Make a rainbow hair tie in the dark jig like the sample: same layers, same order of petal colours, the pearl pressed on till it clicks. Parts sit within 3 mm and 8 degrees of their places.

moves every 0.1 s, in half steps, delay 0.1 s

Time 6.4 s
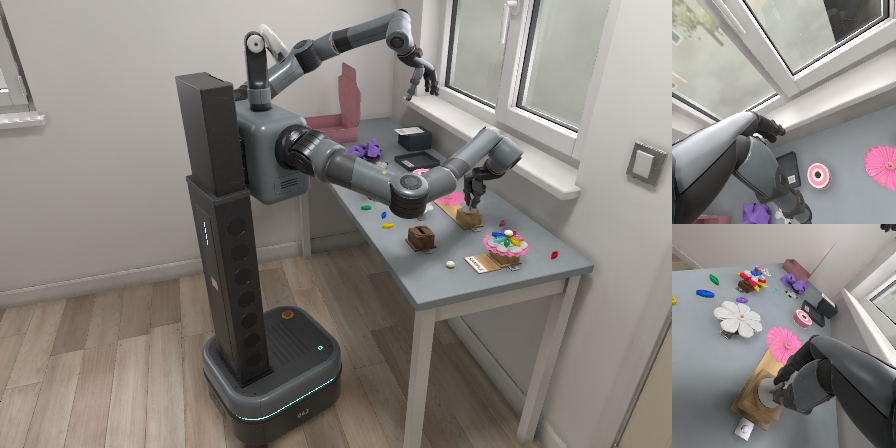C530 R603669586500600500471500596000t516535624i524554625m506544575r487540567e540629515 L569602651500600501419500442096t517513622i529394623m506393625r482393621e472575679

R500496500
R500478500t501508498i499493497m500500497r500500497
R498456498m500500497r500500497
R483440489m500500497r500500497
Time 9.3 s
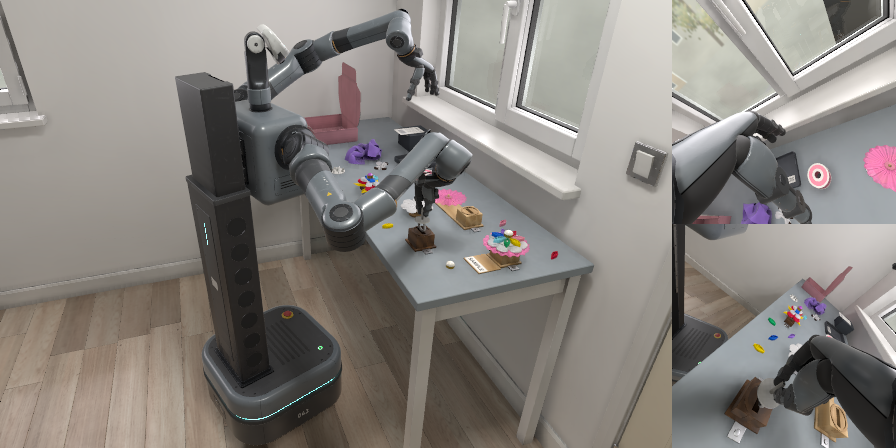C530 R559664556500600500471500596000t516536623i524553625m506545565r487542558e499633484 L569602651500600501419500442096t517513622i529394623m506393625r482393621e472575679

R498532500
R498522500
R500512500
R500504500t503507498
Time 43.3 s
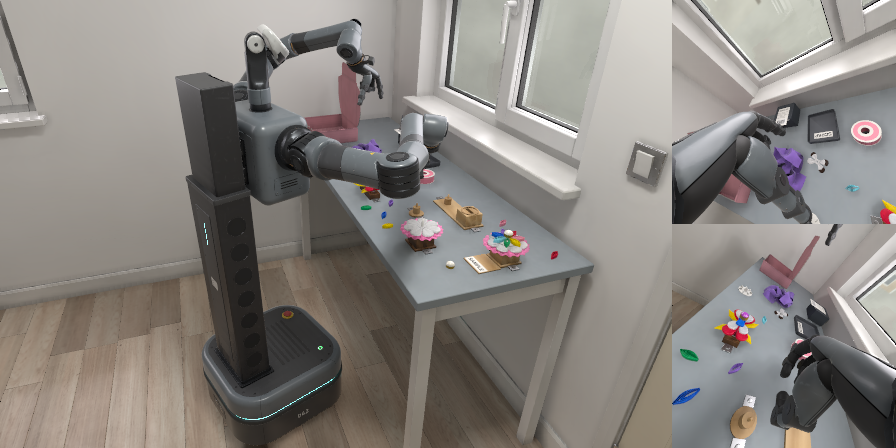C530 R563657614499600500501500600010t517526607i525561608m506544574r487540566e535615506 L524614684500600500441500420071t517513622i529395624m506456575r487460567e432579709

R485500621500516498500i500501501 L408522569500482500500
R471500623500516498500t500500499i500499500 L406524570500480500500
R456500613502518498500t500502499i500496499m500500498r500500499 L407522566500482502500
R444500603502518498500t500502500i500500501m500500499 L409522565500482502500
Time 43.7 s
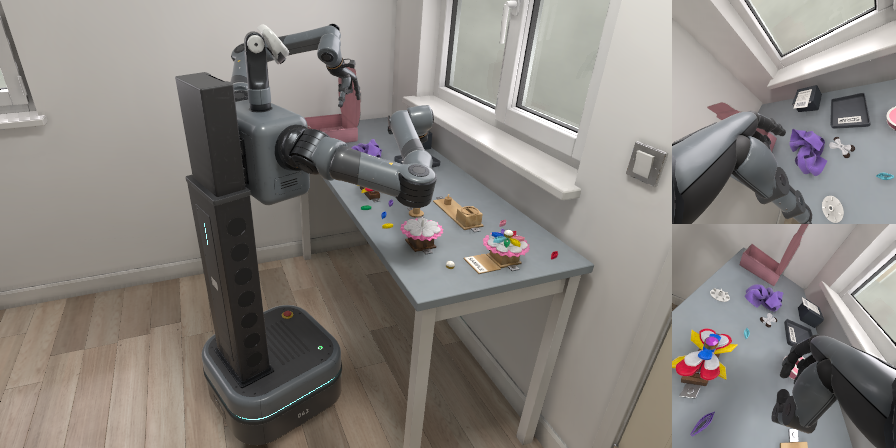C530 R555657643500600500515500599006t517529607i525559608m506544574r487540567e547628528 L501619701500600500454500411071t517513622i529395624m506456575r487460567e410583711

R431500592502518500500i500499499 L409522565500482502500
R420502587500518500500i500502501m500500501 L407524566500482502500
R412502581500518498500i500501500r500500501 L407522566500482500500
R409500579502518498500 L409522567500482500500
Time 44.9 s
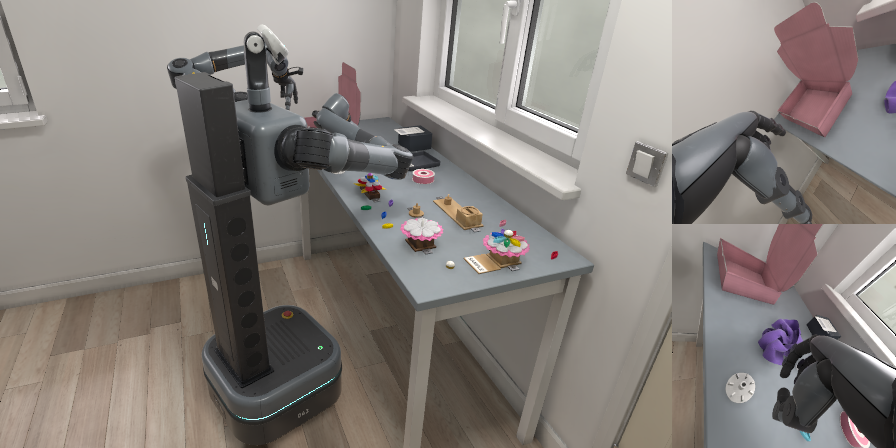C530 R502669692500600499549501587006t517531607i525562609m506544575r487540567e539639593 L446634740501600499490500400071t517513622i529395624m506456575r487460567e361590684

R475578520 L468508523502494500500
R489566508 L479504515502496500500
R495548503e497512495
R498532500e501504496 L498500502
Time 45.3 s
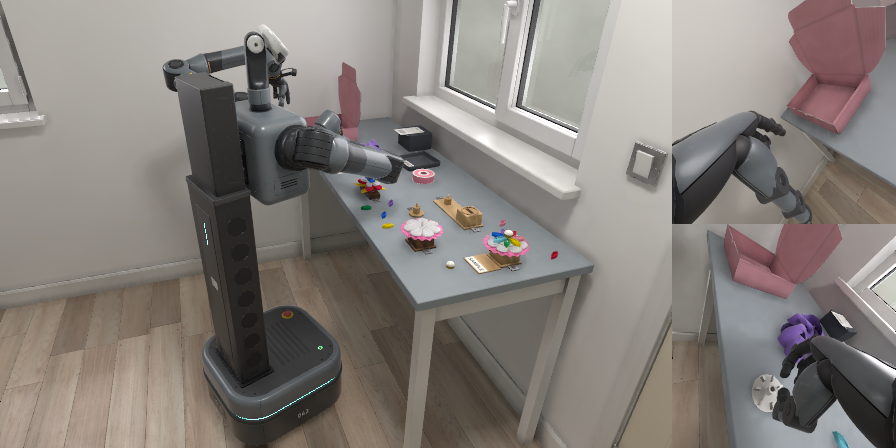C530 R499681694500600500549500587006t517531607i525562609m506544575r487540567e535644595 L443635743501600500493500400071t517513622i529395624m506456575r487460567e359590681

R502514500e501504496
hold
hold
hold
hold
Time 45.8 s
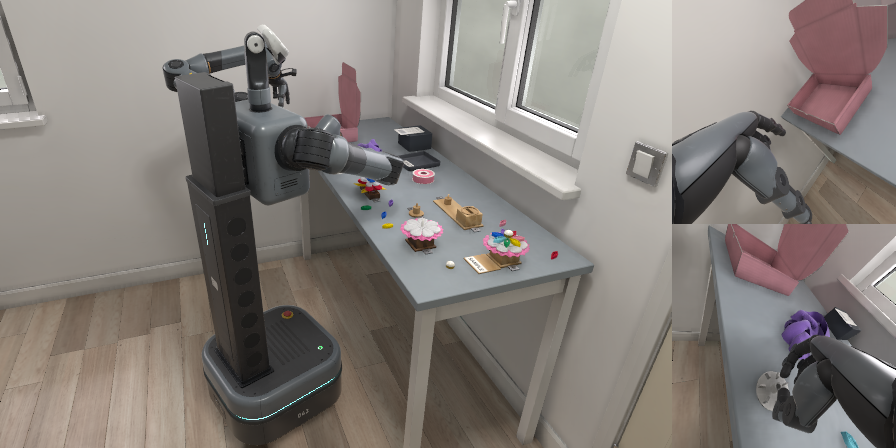C530 R499682694500600500549500587006t517531607i525562609m506544575r487540567e535645594 L443635743500600500493500400071t517513622i529395624m506456575r487460567e359590681

R500500500500498500500
R504504501500496500500
R506506503500494500500
R504508503
R502510500
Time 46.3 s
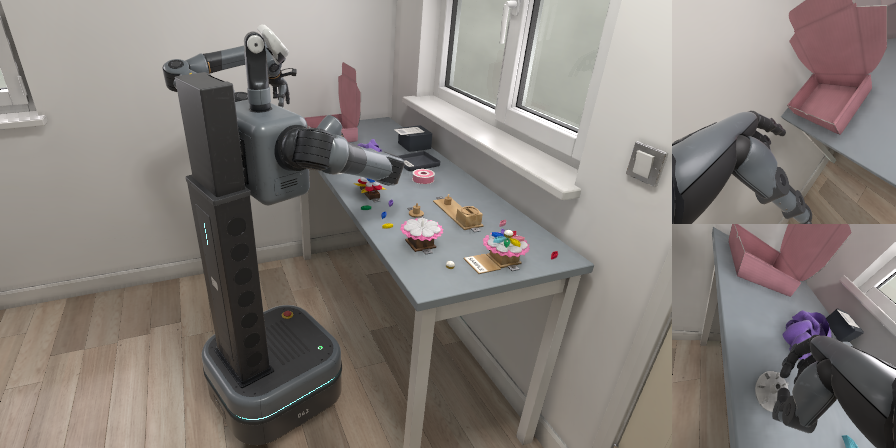C530 R500683694500600500546500589006t517531607i525562609m506544575r487540567e536645594 L443635743500600500493500400071t517513622i529395624m506456575r487460567e359590681

R500512500
R500512500
R498512500
R500512498
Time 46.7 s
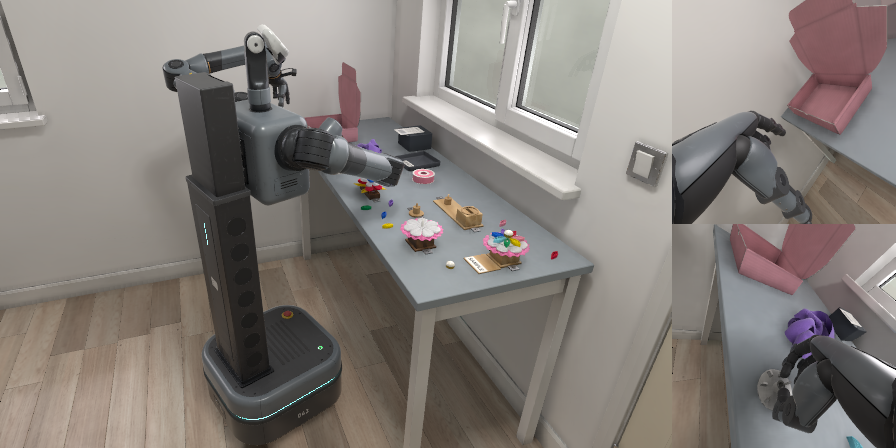C530 R500686695500600500546500589006t517531607i525562609m506544575r487540567e535646593 L443635743500600500493500400071t517513622i529395624m506456575r487460567e359590681

R500512498
R500500500
R500498500
hold
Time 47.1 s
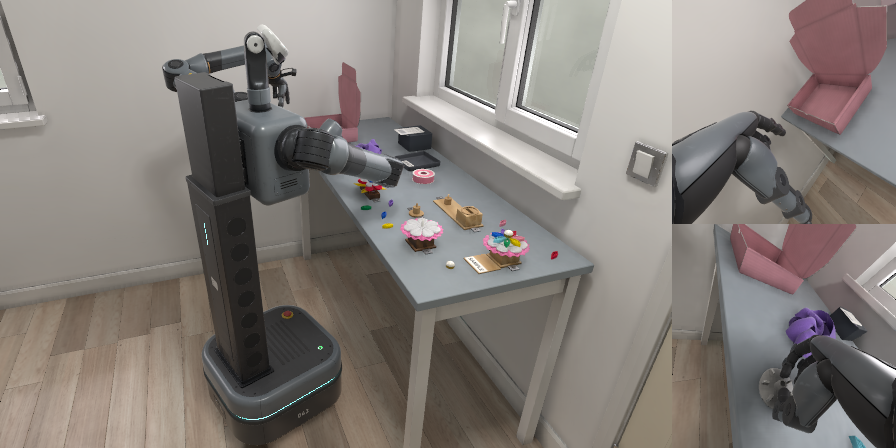C530 R500686695500600500546500589005t517531607i525561609m506544575r487540567e535646593 L443635743500600500493500400071t517513622i529395624m506456575r487460567e359590681

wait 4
Rt500503500i500497500
R500500498500502500500t500505500i500495500
hold
R500500500
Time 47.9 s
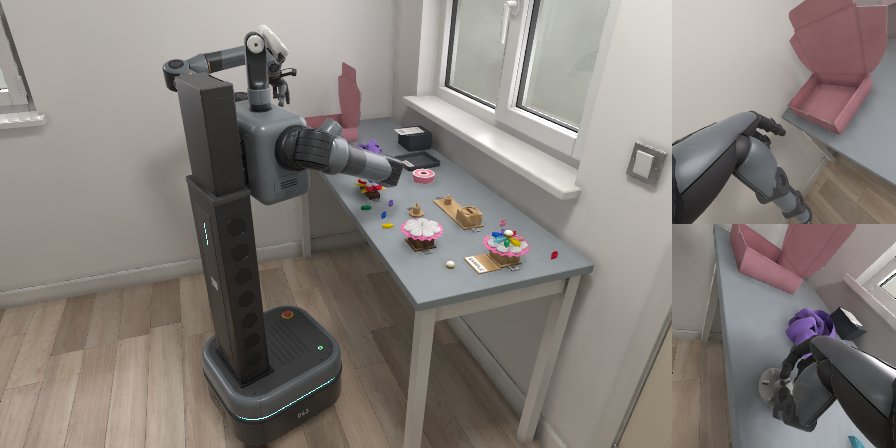C530 R500686694500600500547500588001t517534607i525558609m506544575r487540567e535646593 L443635743500600500493500400071t517513622i529395624m506456575r487460567e359590681

Rt500500499i500499499m500500499r500500499
Rt501502498i500497497m500500497r500500497
Rt501503498i500496497
Ri500496498m500500497r500500497
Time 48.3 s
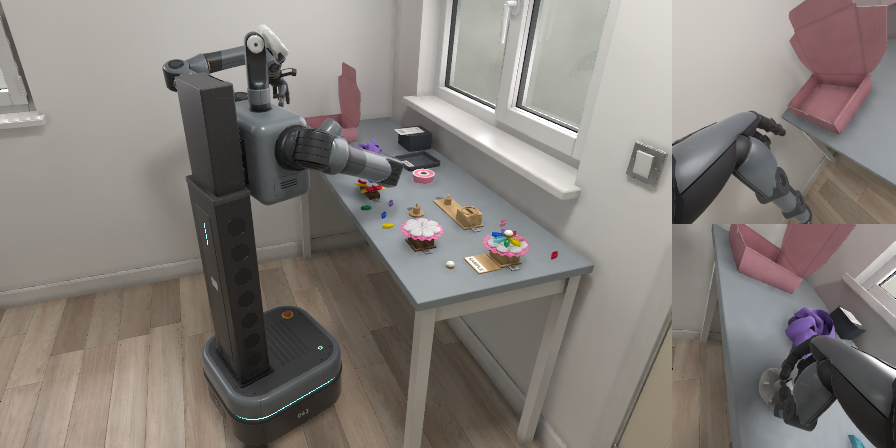C530 R500686694500600500547500588000t517534607i525557608m506544573r487540565e535646593 L443635743500600500493500400071t517513622i529395624m506456575r487460567e359590681

Ri500497499m500500497r500500497
R500496500m500500497r500500497
R500494500m500500497r500500497
R500490500m500500497r500500497
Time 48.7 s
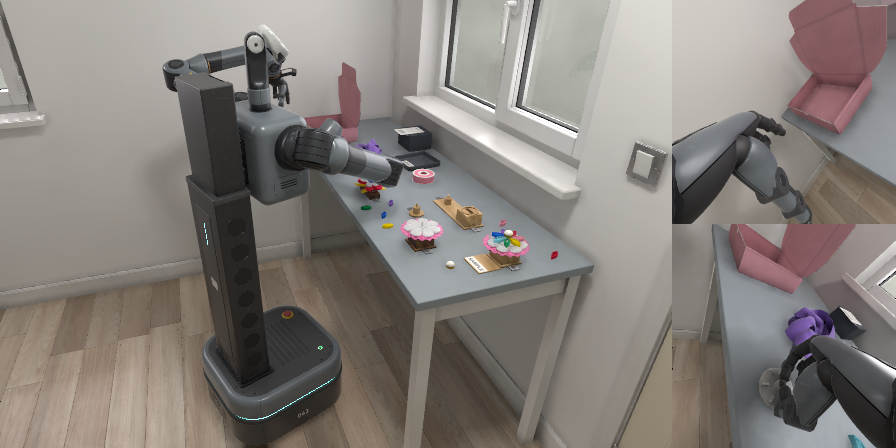C530 R500686694500600500547500588000t517534607i525557608m506544570r487541562e535646594 L443635743500600500493500400071t517513622i529395624m506456575r487460567e359590681

R500484500i500497499m500500497r500501498
R500468498t500502500i500498500
R503452496m500500499r500501500
R509428493m500500501r500500501
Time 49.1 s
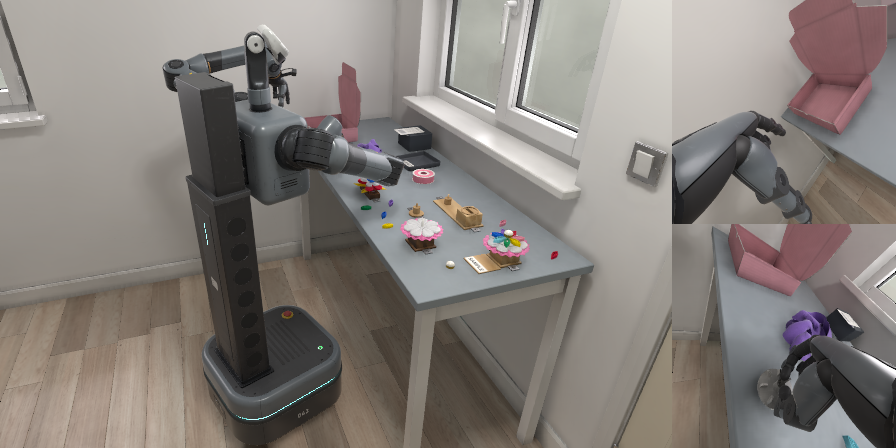C530 R500681694500600500547500588000t517534607i525557609m506544566r487541559e536644594 L443635743500600500493500400071t517513622i529395624m506456575r487460567e359590681

R521412485i500498499m500500502
R542412466500498500500e535464473
R565424445498496500500
R582450430498494500500
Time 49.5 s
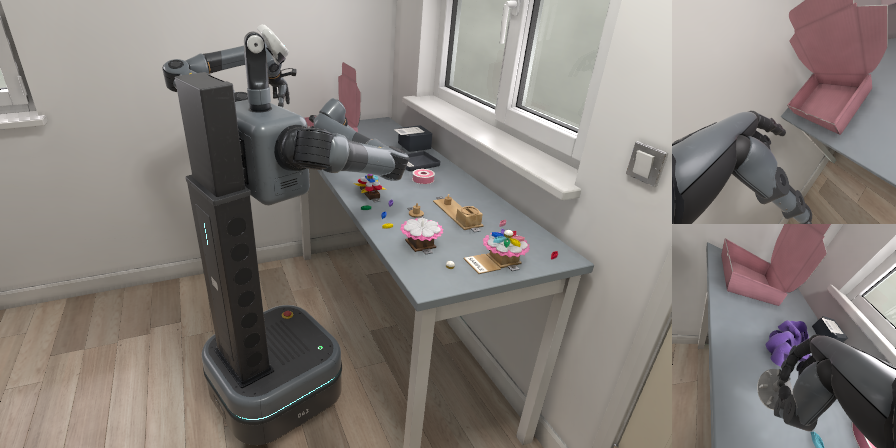C530 R506663689500600501546499589000t517534608i525557609m506544568r487541560e542637588 L443635744501600500493500400071t517513622i529395624m506456575r487460567e359590681

R591474423500492500500t501503499i500497499r500500501
R595490422500492500500
R593498421498492500500t501504498m500500499r500500499
R593500421498492500500t501505498i500496498m500500498r500501498e520490388
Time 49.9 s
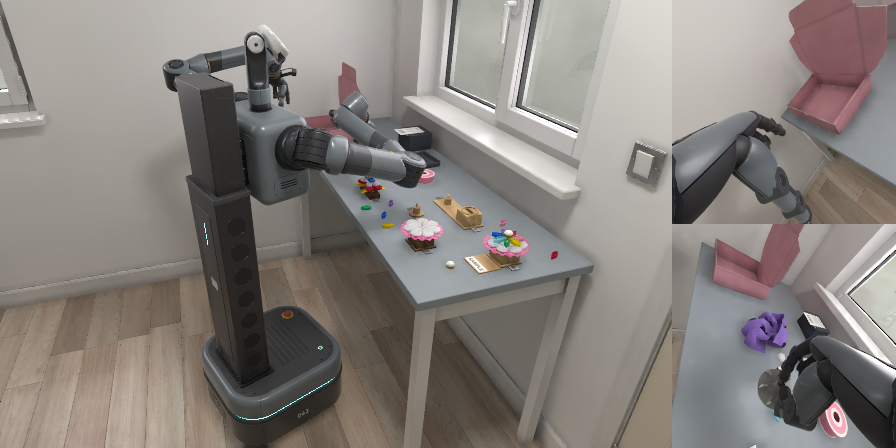C530 R528658671500600500540499591000t517534608i525556609m506544568r487541561e550637566 L443635743501600500493500400071t517513622i529395624m506456575r487460567e359590681

R594500419498492500500m500500497r500501497
R594500419500492500500m500500497
R590502417500492500500r500501498
R583502410498492500500m500501498
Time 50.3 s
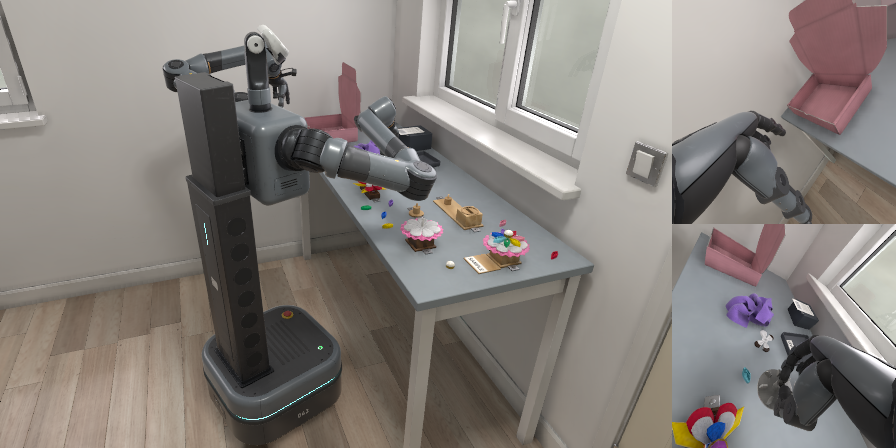C530 R548658653500600501535499594000t517534608i525557609m506544565r487542558e550634542 L443635743501600500493500400071t517513622i529395624m506456575r487460567e359590681

R574500404498492500500
R559500394500494500500
R544500385500494502500
R529500381500492502500e442422390
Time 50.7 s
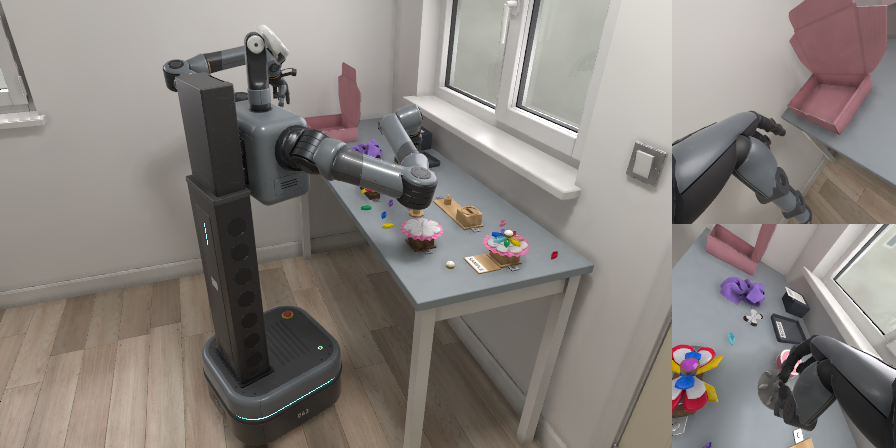C530 R560658633500600501530499595000t517534608i525557609m506545564r486543557e543626518 L443635743500600500493500400071t517513622i529395624m506456575r487460567e359590681

R514498385498492500500
R504498412498494500500
R499500443
R501502458
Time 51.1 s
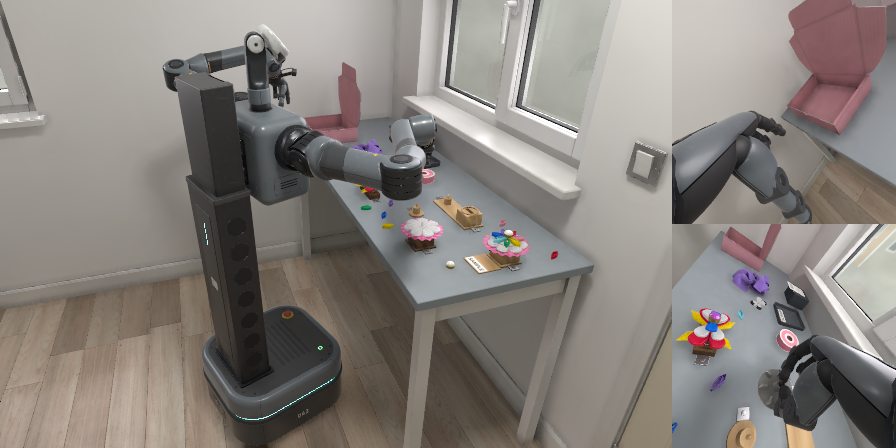C530 R563658612501600501525499597000t517534608i525557609m506545563r486543557e530606502 L443634743501600500493500400071t517513622i529395624m506456575r487460567e359590681

R496502461498496502500t501503499i500498499m500499501r500499501
R494502461m500499503r500499502e445346530
R496500459m500499504r500499503e444372534
R500496433500498500500e433412514
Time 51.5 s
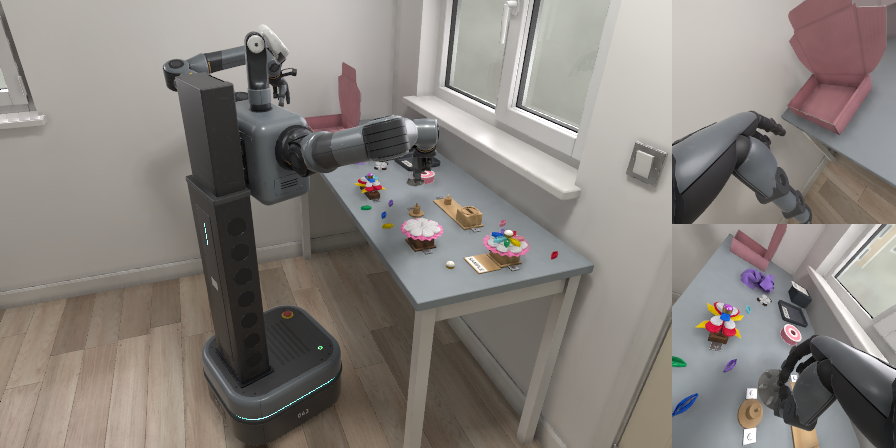C530 R562658604500600500523500597000t517534608i525557609m506544565r487542558e519578506 L443635743500600500493500400071t517513622i529395624m506456575r487460567e359590681

R499498401500494500500e422444492
R498498382500494500500
R493500377500492502500t501503498i500497498e422494466
R490502381500492502500t501504498e430514459
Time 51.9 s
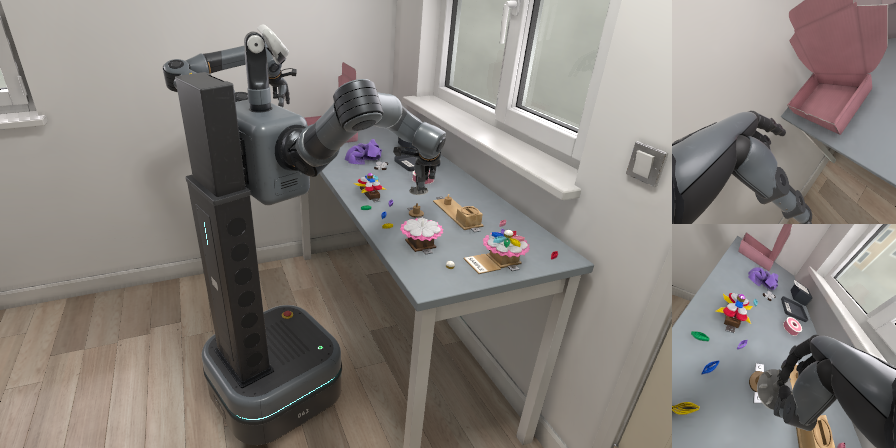C530 R562658583501600501520499598000t517535608i525557609m506544568r487542560e502570502 L443635743500600500493500400071t517513622i529395624m506456575r487460567e359590681

R491506389498492502500i500496498m500500499r500500499e439524462
R492514406498492502500t501505498m500500498e456524473
R494520424497494504500r500501498e471522481
R496522449497494504500m500501498r500501498
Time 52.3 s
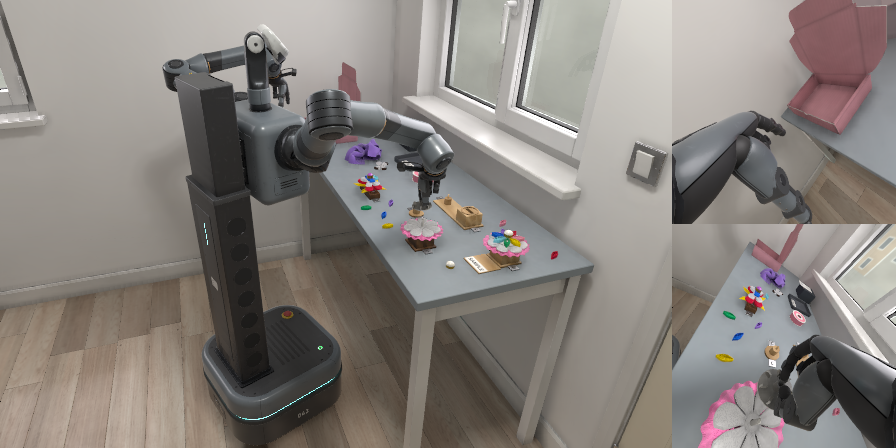C530 R560660561501600502515498599000t517534608i525557609m506544566r487542559e490574495 L443635743500600500493500400071t517513622i529395624m506456575r487460567e359590681

R498522471
R498516488t501504498i500497498
Rt501502499i500498499m500500501r500499501
R500502500498500500500m500499502r500499502
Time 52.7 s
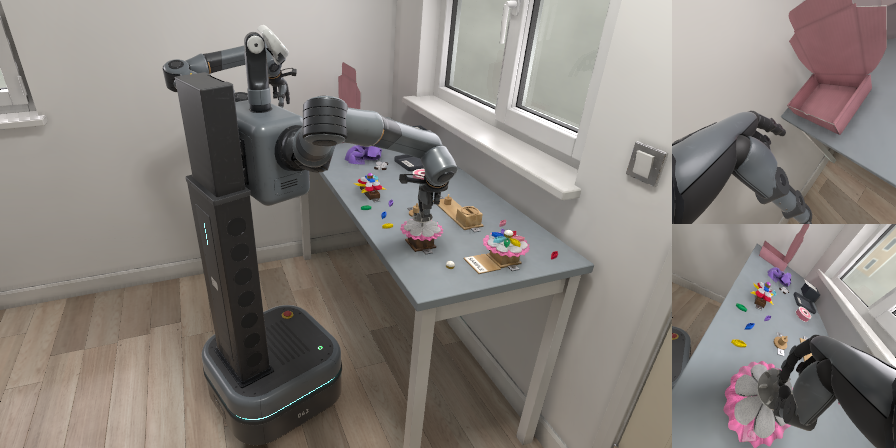C530 R560663555500600501513499599000t517535608i525557609m506545565r486543557e491575495 L443635743500600500493500400071t517513622i529395624m506456575r487460567e359590681

Rm500499503r500499503
hold
hold
hold
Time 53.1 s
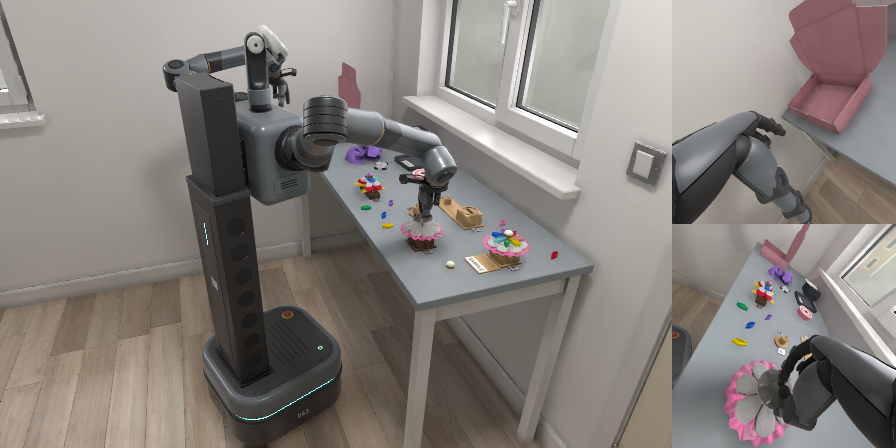C530 R560664555500600500513500599000t518534608i525557609m506544568r487542560e491575495 L443635743500600500493500400071t517513622i529395624m506456575r487460567e359590681

R500500500500502500500
R502500500500510500500
R504502501500516500500
R502502500
R500504500
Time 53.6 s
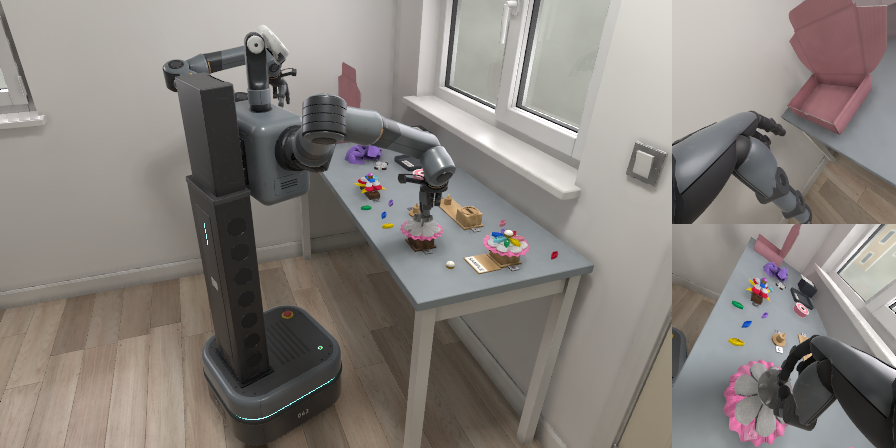C530 R561664555500600500520500598000t518534608i525557609m506544568r487542560e490574496 L443635743500600500493500400071t517513622i529395624m506456575r487460567e359590681

R500506500
R500510500
R500510500
R500510500
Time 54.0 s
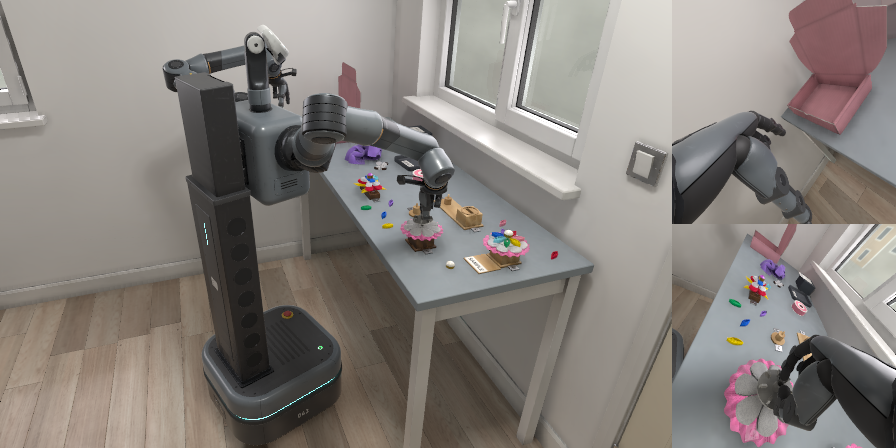C530 R561666555500600500520500598000t518534608i525557609m506544568r487542560e491574496 L443635743500600500493500400071t517513622i529395624m506456575r487460567e359590681

R500510500
R500510500
R500510500
R500510500
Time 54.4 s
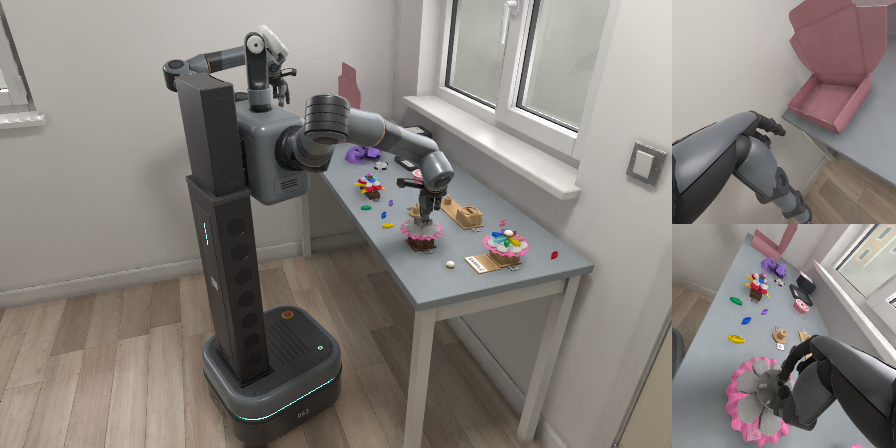C530 R561668556500600500520500598000t518534608i525557609m506544568r487542560e492575496 L443635743500600500493500400071t517513622i529395624m506456575r487460567e359590681

R500510500
R500508500
R500508500
R500508500
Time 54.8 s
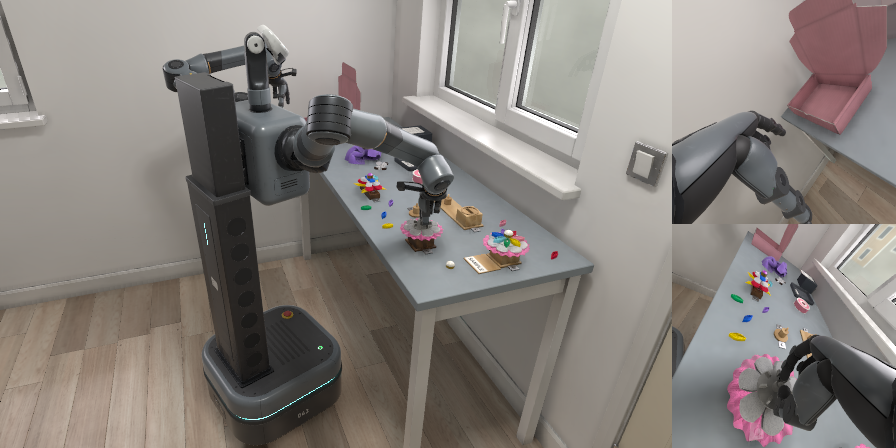C530 R561670555500600500520500598000t518534608i525557609m506544568r487542560e493575495 L443635743500600500493500400071t517513622i529395624m506456575r487460567e359590681

R500504500
R500500500t500504498
hold
hold
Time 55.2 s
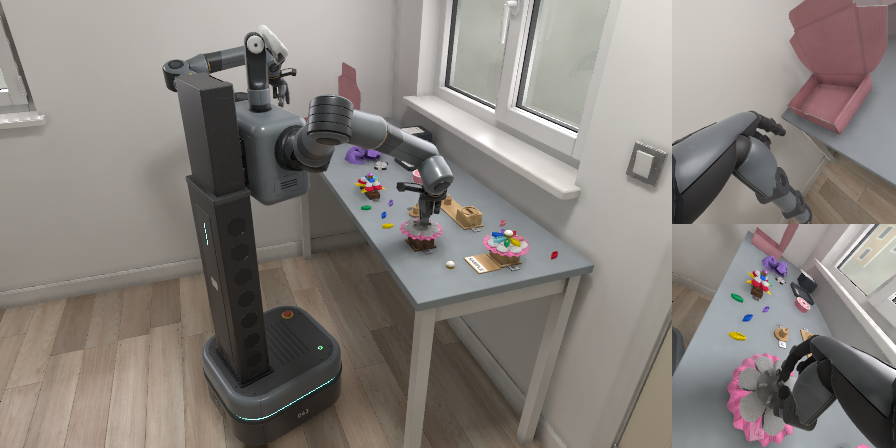C530 R561670556500600500520500598000t517534607i525557609m506544568r487542560e493575495 L443635743500600500493500400071t517513622i529395624m506456575r487460567e359590681

hold
R500500500
hold
Rt500502499
Rt501500500i500499500
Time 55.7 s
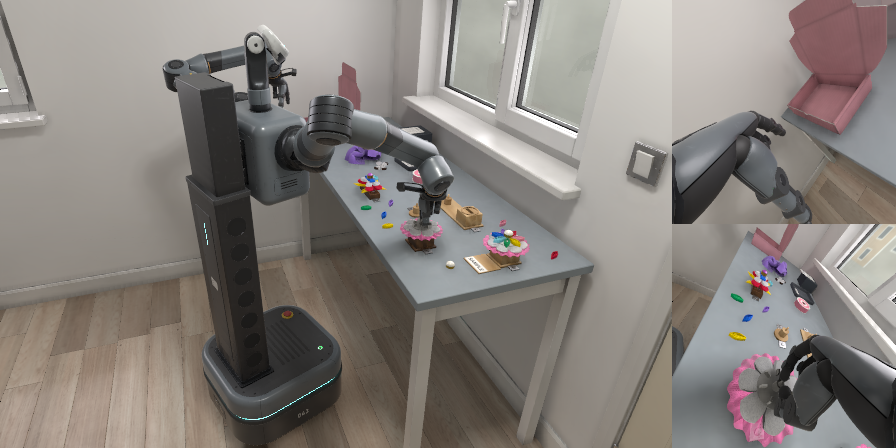C530 R561670556500600500520500598000t517534607i525557609m506544568r487542560e493575495 L443635743500600500493500400071t517513622i529395624m506456575r487460567e359590681

Rt500499500i500501500
Rt500498500i500502500
Rt500497500i501503500
Rt500496500i501506500m500500502r500499502
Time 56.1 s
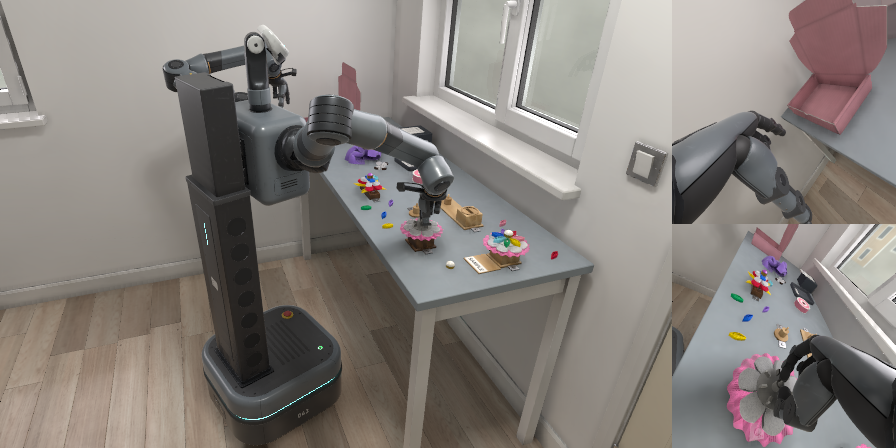C530 R561670556500600500520500598002t517532608i525558609m506544568r487542560e493575495 L443635743500600500493500400071t517513622i529395624m506456575r487460567e359590681

Rm500500505r500499504
Rm500500505r500499505
Ri500501500m500500504
Rm500500503r500500502
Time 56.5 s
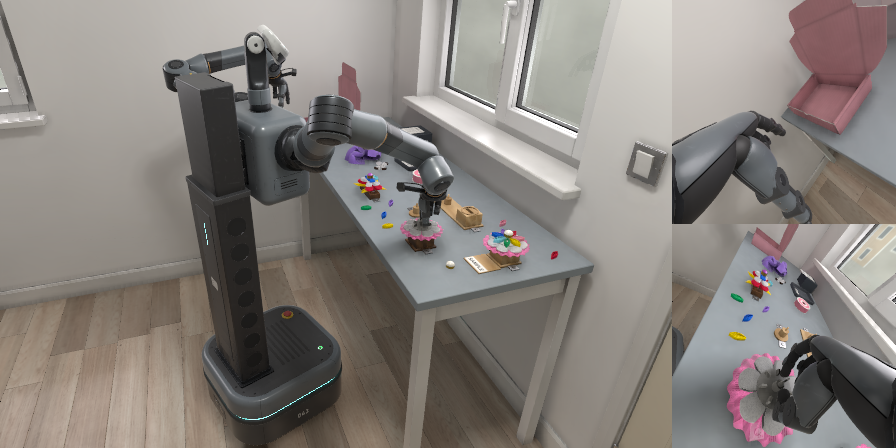C530 R561670556500600500520500598007t517530608i525563609m506544573r487540565e493575495 L443635743500600500493500400071t517513622i529395624m506456575r487460567e359590681

R500496500r500500501
R500490500r500500501
R500484500
R500478500
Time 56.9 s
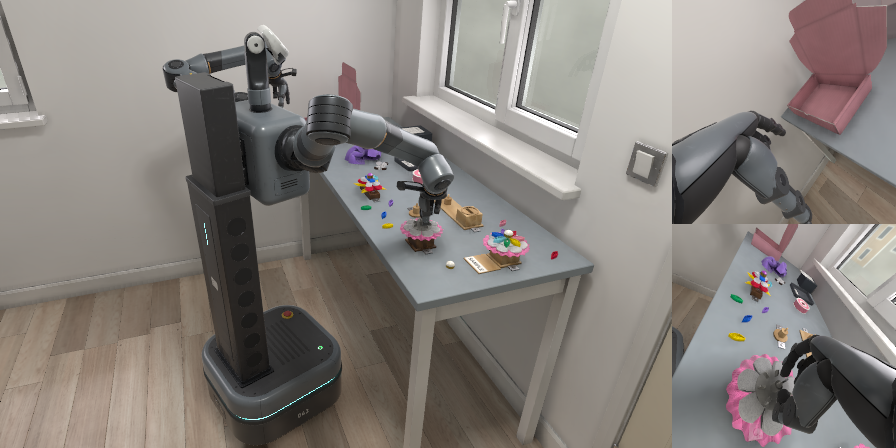C530 R561668556500600500520500598008t517529608i525563609m506544575r487540567e492575495 L443635743500600500493500400071t517513622i529395624m506456575r487460567e359590681

R500462500
R500440500
R500430500e465506492
R500436500e468518485
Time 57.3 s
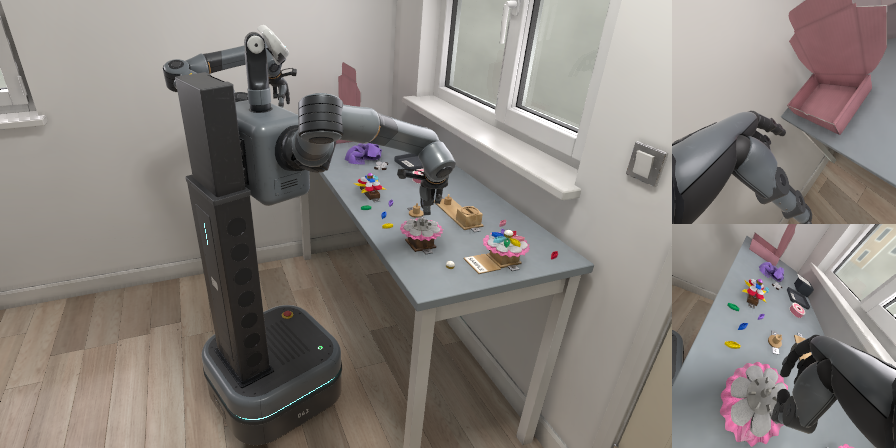C530 R561657556500600500520500598008t517529608i525563609m506544575r487540567e486575495 L443635743500600500493500400071t517513622i529395624m506456575r487460567e359590681

R500444500e476528482
R502448500e482550471
R502448500e492580462
R502448500e501580468
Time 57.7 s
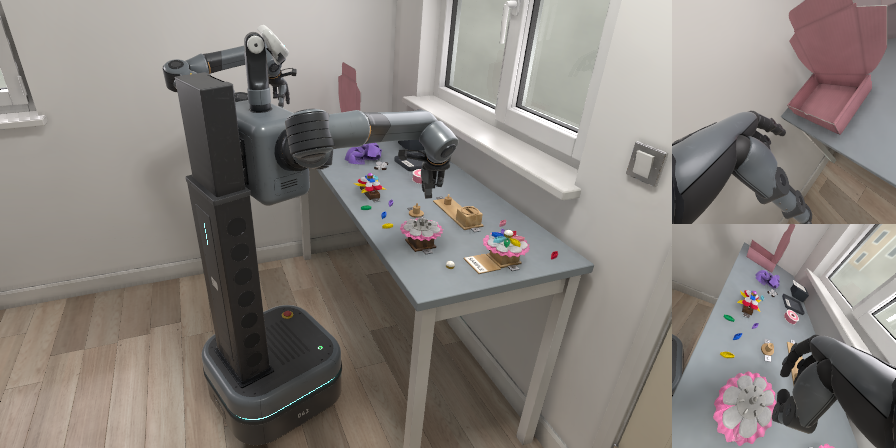C530 R561645556500600500520500598008t517529608i525563609m506544575r487540567e482586489 L443635743500600500493500400071t517513622i529395624m506456575r487460567e359590681

R502450500e505552483
R502468502e505518495
R500488502e502504498
hold
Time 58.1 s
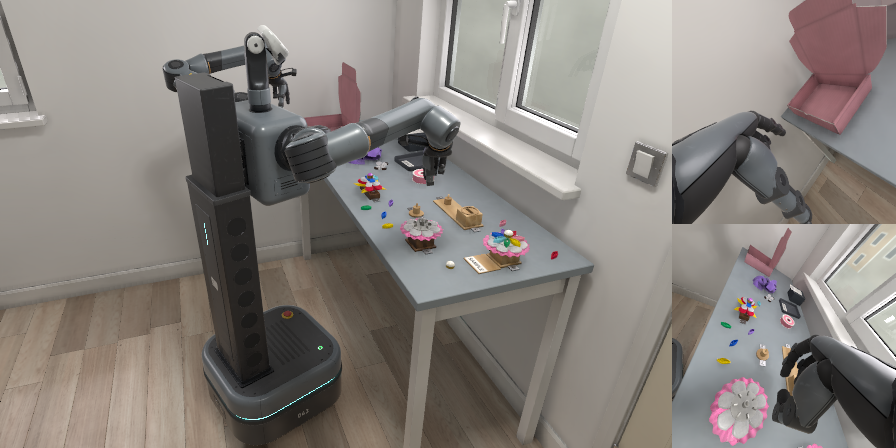C530 R561638556500600500520500598008t517529608i525563609m506544575r487540567e483592487 L443635743500600500493500400071t517513622i529395624m506456575r487460567e359590681

hold
hold
hold
B500500502
B500500511
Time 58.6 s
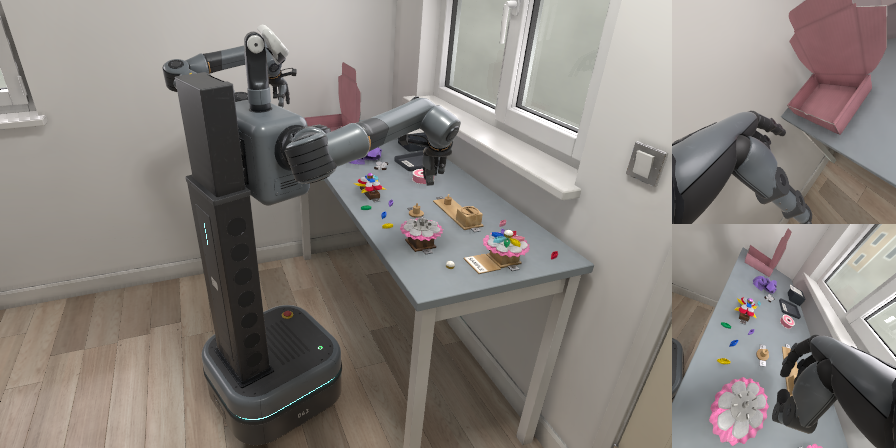C530 R561638556500600500520500598008t517529608i525563609m506544575r487540567e483592487 L443635743500600500493500400071t517513622i529395624m506456575r487460567e359590681

B500500525
R500500502 L498500500 B500500540
L496500501 B500500552
B500500561
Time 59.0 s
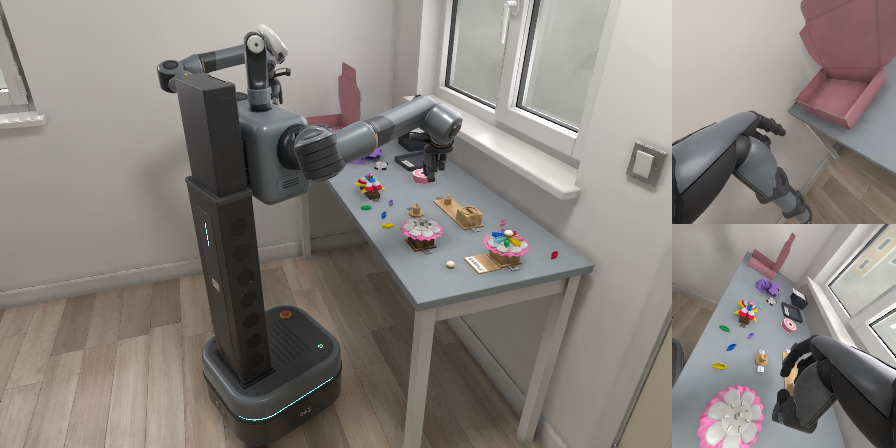C530 R563638566500600500512500599008t517529608i525563609m506544575r487540567e493592492 L430634744500600500501500400071t517513622i529395624m506456575r487460567e350590673

R500500502 B500500568
L498500500 B500500573
B500500576
B500500577
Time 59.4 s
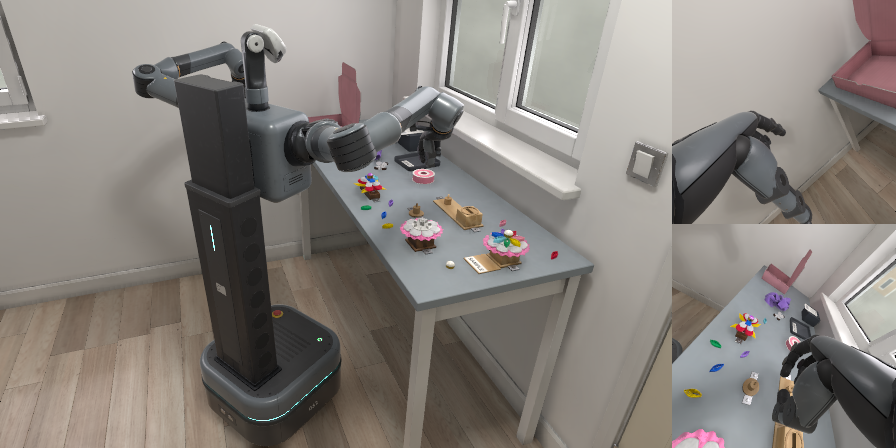C530 R565638594500600500491500600008t517529608i525563609m506544575r487540567e512592508 L398634740500600500521500402071t517513622i529395624m506456575r487460567e334590653

B500500574
B500500568
B500500561
B500500551
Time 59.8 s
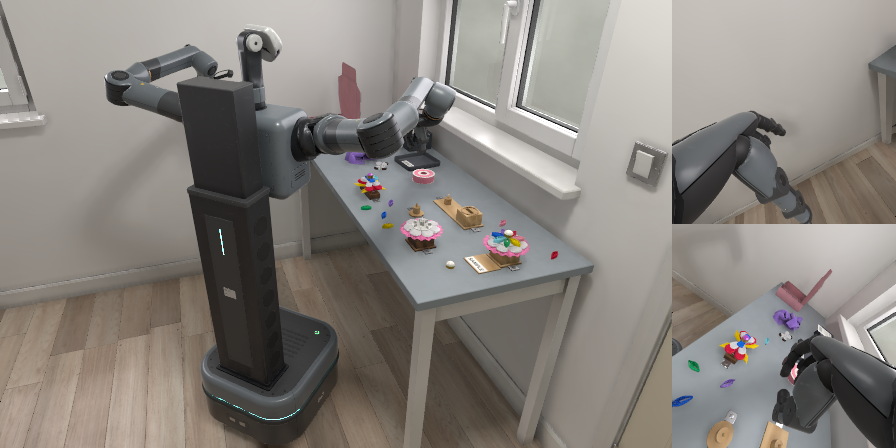C530 R560638622500600500470500596008t517529608i525563609m506544575r487540567e527592526 L366635729500600500541500409071t517513622i529395624m506456575r487460567e322590631

L502500500 B500500539
B500500526
R502500498 L504500501 B500500512
R503500496 L504498501 B495500503
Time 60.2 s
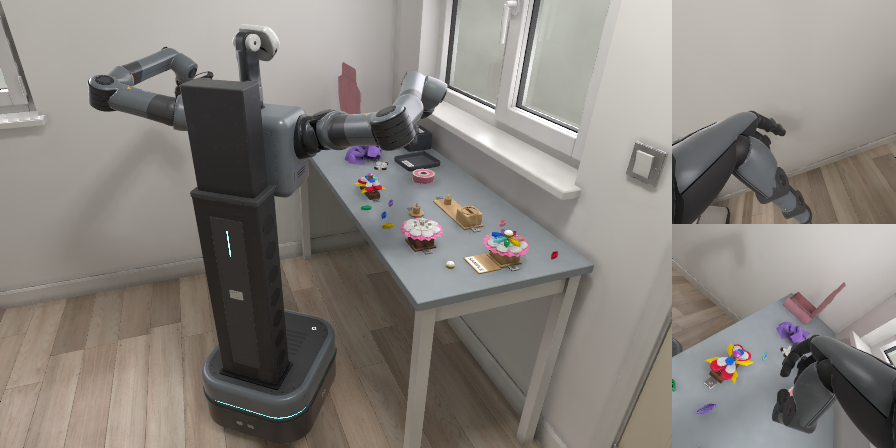C530 R556638636500600500460500592008t517529608i525563609m506544575r487540567e532592534 L351635721500600500551500414071t517513622i529395624m506456575r487460567e319590622

B482500498
B467500499
B454500499
B446500500
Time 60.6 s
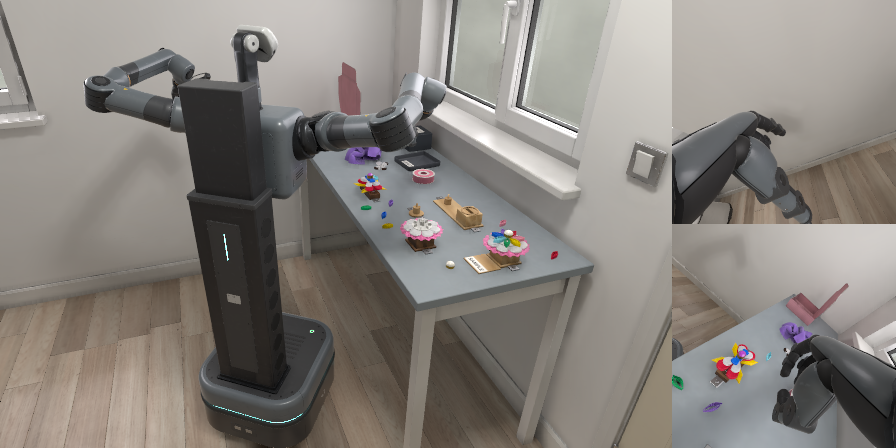C530 R553638627500600499460501592008t517529608i525563609m506544575r487540567e527592522 L349635713500600500551500414071t517513622i529395624m506456575r487460567e315590611

B443500500
B447500500
B456500500
B469500500
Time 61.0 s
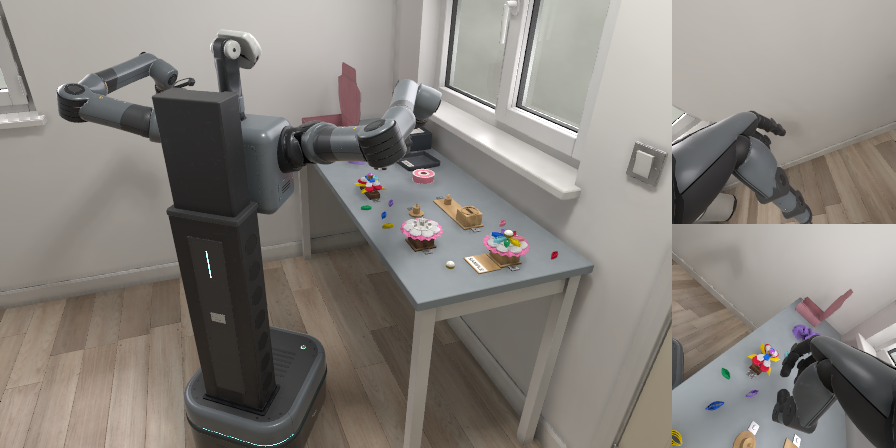C530 R545638604500600500460500592008t517529608i525563609m506544575r487540567e520592501 L341634690500600501551500414071t517513622i529395624m506456575r487460567e307590589

B484500500
L503504509 B496500498
B501500492
B501500484
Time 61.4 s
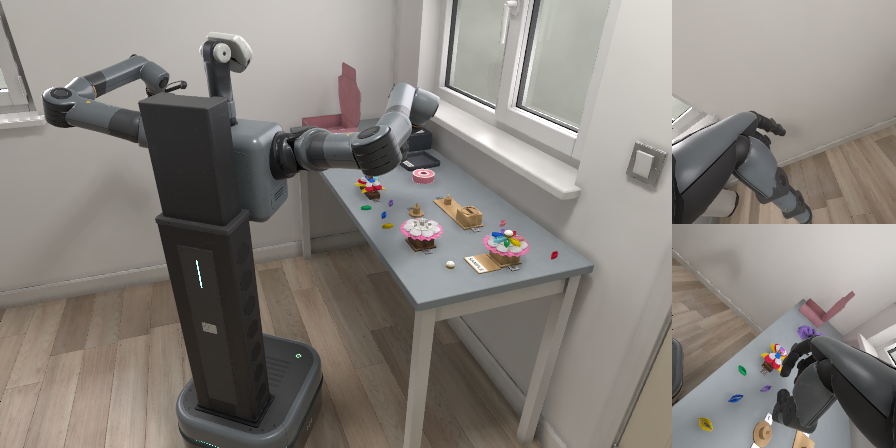C530 R543638598500600500461500592008t517529608i525563609m506544575r487540567e518592496 L339634685500600501551500414071t517513622i529395624m506456575r487460567e306590586

B500500476
Re502506500 L501498496 B500500469
L502498498 B500500462
Re503516496 B500500455
